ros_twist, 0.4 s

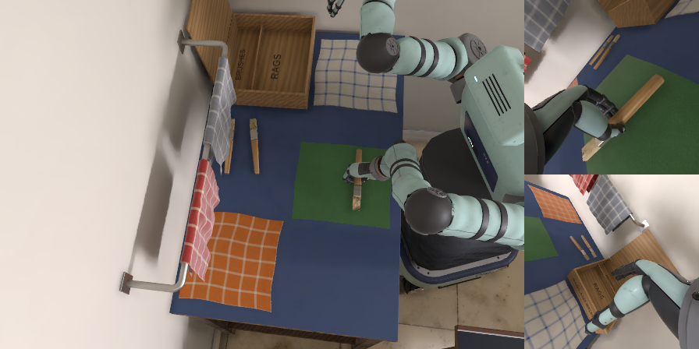R 339 -446 324, 0 1 -100, 100 0 0, 81, tips 13 -10 103, 18 89 104, 3 90 105. L 412 -79 38, 0 0 -100, -93 37 0, 16, tips 12 -23 104, 18 -52 105, 3 -52 105. Base. Camera 686 396 1364, -1 -39 -92, -97 23 -9

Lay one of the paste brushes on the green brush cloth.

right_twist: {linear: {x: 0.000, y: 0.000, z: 0.000}, angular: {x: 0.00, y: 0.00, z: 0.00}}
right_gripper: {position: 0.081}
right_thumb: {thumb_x: 0.000, thumb_y: 0.000, thumb_z: 0.000}
right_index: {index_x: 0.000, index_y: 0.000, index_z: 0.000}
right_middle: {middle_x: 0.000, middle_y: 0.000, middle_z: 0.000}
left_twist: {linear: {x: 0.000, y: -0.001, z: -0.044}, angular: {x: 0.00, y: 0.00, z: -0.01}}
left_gripper: {position: 0.001}
left_thumb: {thumb_x: 0.000, thumb_y: 0.000, thumb_z: 0.000}
left_index: {index_x: 0.000, index_y: 0.000, index_z: 0.000}
left_middle: {middle_x: 0.000, middle_y: 0.000, middle_z: 0.000}
cmd_vel: {linear: {x: 0.000, y: 0.000}, angular: {z: 0.000}}
